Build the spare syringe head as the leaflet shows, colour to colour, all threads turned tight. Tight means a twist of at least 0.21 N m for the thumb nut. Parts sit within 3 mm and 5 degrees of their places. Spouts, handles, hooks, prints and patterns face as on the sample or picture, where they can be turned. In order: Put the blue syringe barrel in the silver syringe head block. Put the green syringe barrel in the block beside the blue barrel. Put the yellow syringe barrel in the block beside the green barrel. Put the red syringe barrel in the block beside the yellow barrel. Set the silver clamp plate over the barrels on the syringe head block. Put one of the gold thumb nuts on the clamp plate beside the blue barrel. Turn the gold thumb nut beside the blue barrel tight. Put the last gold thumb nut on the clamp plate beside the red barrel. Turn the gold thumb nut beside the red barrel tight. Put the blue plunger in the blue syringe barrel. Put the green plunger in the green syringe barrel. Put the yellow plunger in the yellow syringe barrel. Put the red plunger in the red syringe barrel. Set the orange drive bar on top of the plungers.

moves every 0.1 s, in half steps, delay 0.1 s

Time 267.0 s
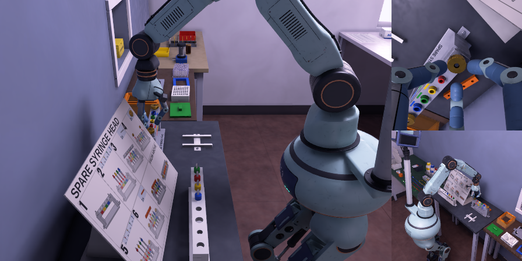C530 R463624486498600500401498484030t500477646i521512646m480511647e535511470

R529444472506478526500t500505498i494496498m508496497
R542456459507476528500t500510496i488493494m513493494
R553478448506476526500t500498501i502501501m497502501
R560498437504474525500m493504503
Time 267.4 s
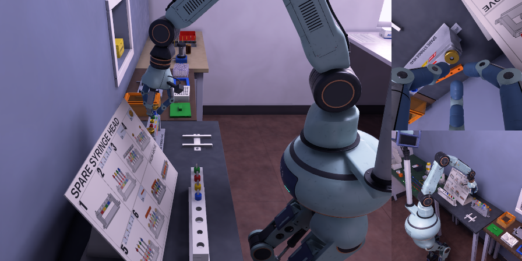C530 R469612480479598503407481468015t500483644i514508644m488507643e551500465

R565512428505474522500
R567520424505472516500i504502502
R563522422504468512500
R556524417502468503500
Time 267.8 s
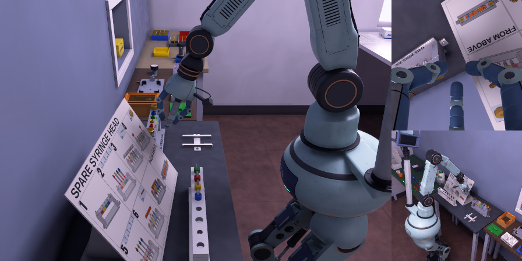C530 R482614464463593501420468449027t500478646i518511646m482511646e566493461

R550526412502468493500
R542524408503470485500
R535524406503472478500
R531524401505476471500
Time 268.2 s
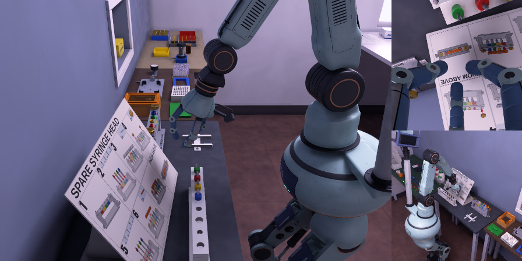C530 R493619445465594495433472431028t500478646i519511647m481511646e569492458

R525524400505480468500
R523524400508480468500
R520528410508478471500
R516536431507478477500
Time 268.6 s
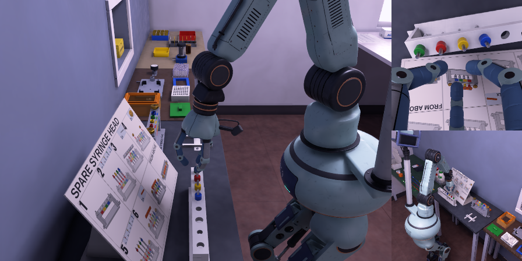C530 R500624424487599496442489419028t500478646i519511647m481511646e560496450

R508544455506482485500
R504548476504490492500
R501544494500496497500
R500532500
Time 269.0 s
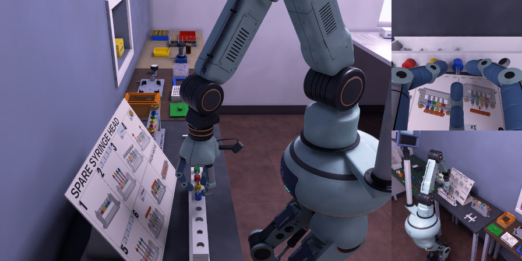C530 R503634413500600501452500412028t500478646i519511647m481511646e549503442

R500520500
R500510500
hold
hold
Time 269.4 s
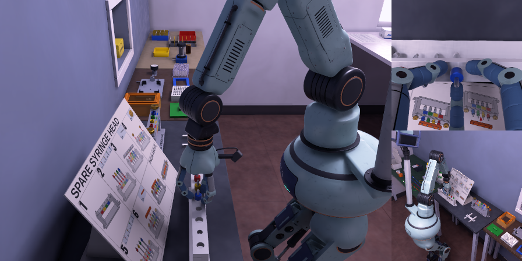C530 R503639413500600500453500412028t500478646i519511647m481511646e546505440

R498500501t500505500i496498500m504498500
R496500501
Rt500505500i496498500m504498500
Rt500505500i496497500m504498500
Rt500505500i496497500m504498500
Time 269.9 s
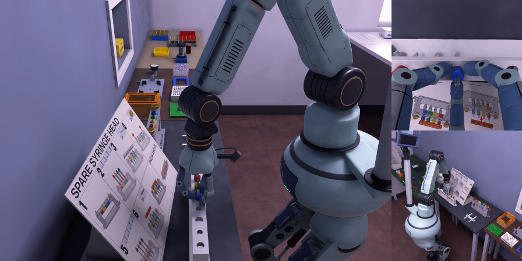C530 R502639413500600500453500412020t500483646i516509647m485509646e546505440

Rt500505500i496497500m504497500
Rt500502499i497499499m502498499
Rt500505497i493496496m506496496
R500500500t500508495i489494493m510494493
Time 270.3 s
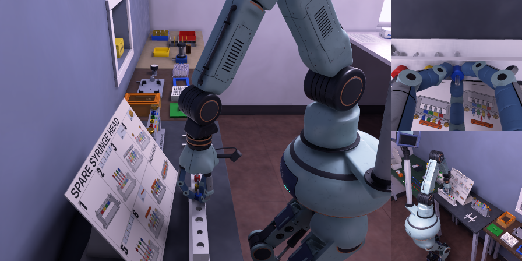C530 R502639413500600500452500412015t500486647i514508647m486508647e546505440

R501492502498500501500m511494493
R502484503497500502500m510494494
R505476503495500504500m510494495
R505472503495500504500
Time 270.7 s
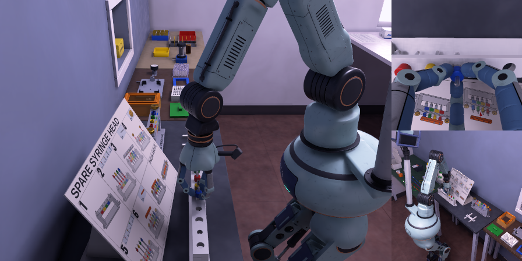C530 R503637413499600498453498412013t500486646i513507646m487508646e547504441

R504470505497500502500
R505470506497500502500
R504472505
R502474503498500501500
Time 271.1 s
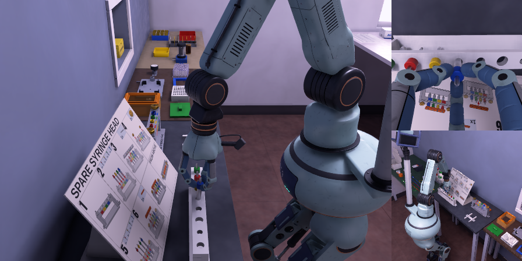C530 R503630414496600495453494412013t500486646i513507646m487508646e553500445

R501470502
R501464502
R500452500
R500444503
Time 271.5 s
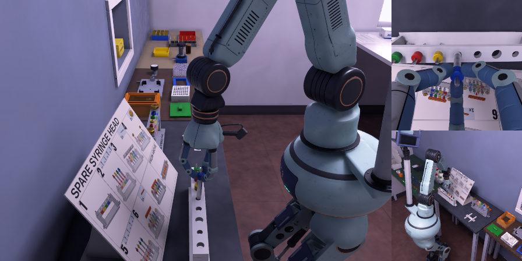C530 R504623415496600495453494412013t500486646i513507646m487507646e558497447

R496448514498502507500
R489460532496502514500
R481474556495502519500
R472488577494504525500
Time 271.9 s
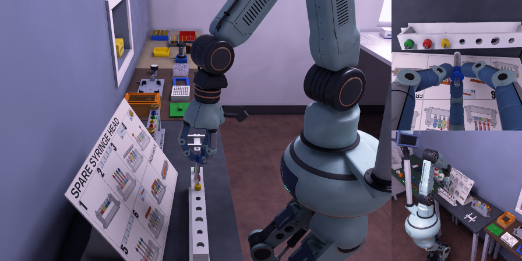C530 R502612419489599493453488413013t500486646i513507646m487507646e567493453

R467496590498504530500
R465500594501504530500
R464502596504504527500
R462500597507506522500
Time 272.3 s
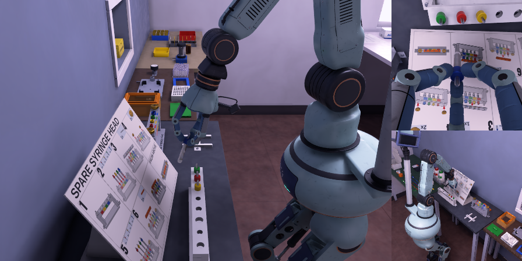C530 R494611439468594492454477414013t500486646i513507646m487507646e574491458

R461500598510506512500
R461500598509506505500
R461502598510506503500
R461500598511506504500
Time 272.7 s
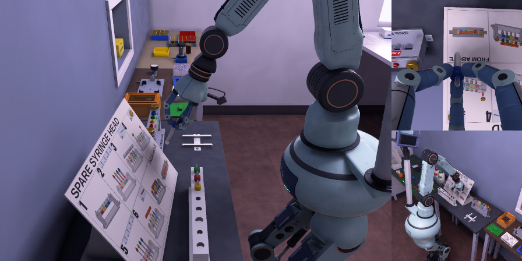C530 R485611461460592498452478415013t500486646i513507646m487507646e573491460

R461500598510506503500
R459500599510506500500
R459502599509506495500
R459500596507506489500
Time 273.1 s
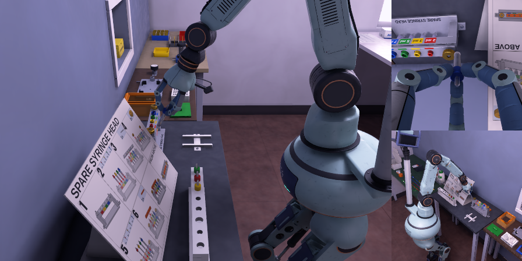C530 R477611482460591506449483416013t500486646i513507646m487507646e565493463

R457500601503506482500
R458500598500506477500
R458500595497504474500
R462498590496504473500
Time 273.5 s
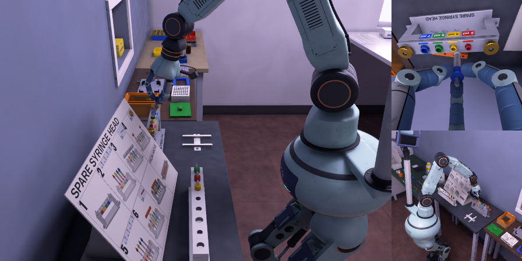C530 R468611504474596508444492418013t500486646i513507646m487507646e553499470

R469498573493502472500
R475500556490502475500
R480500539491504479500
R487500523495502484500
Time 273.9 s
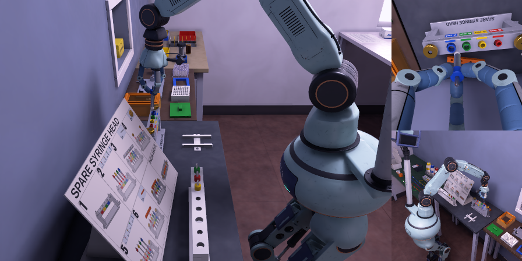C530 R463611519494600502441498419013t500486646i513507646m487507646e539510481

R495500509498500491500
hold
hold
R501508502499500498500m510495495
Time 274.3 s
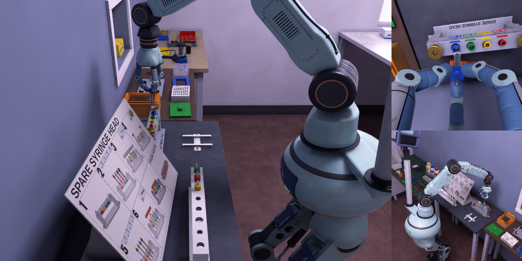C530 R462611521500600500441500419013t500486646i513507646m487507646e534515484

R501518504
R500520503500500497500
R500516500
R500516500
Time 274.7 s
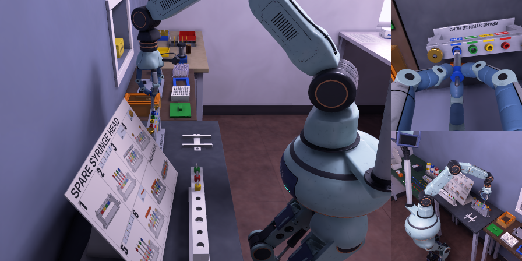C530 R462614521502600500441501419013t500486646i513507646m487508646e533517485

R500516500
R500510500
hold
hold
R500514500
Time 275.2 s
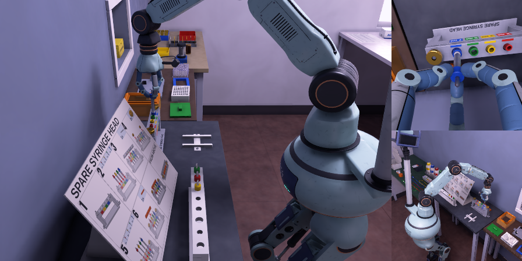C530 R462616521502600500441501419013t500487646i513507646m487508646e532518485

R500524500
R500534500
R500540500
R500542500
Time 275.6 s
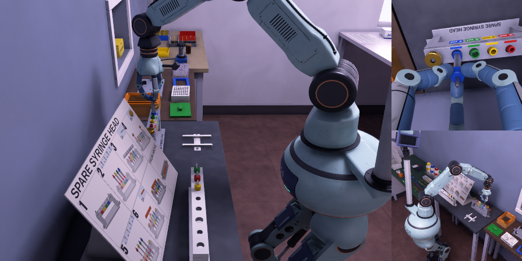C530 R462620521502600500441501419013t500487646i513507646m487508646e531519486

R500544500
R502540499
R500536500
R500530500
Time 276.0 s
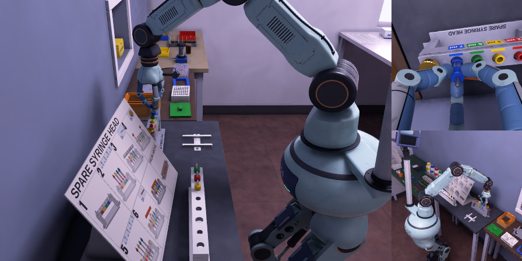C530 R462627521502600500441501419013t500487646i513507646m487508646e529522487

R500524500
hold
R500508500
hold
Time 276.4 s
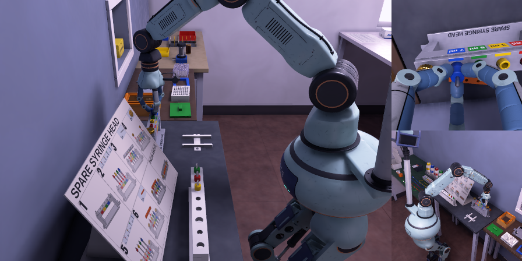C530 R462631521502600500441501419013t500487646i513507646m487508646e527523487

hold
Rt500504498i495497498m505497498
Rt500501500i499500500m501500500
Rt500498500i502501500m498501500
Rt500497500i503502500m497502500
hold
Rt500498500
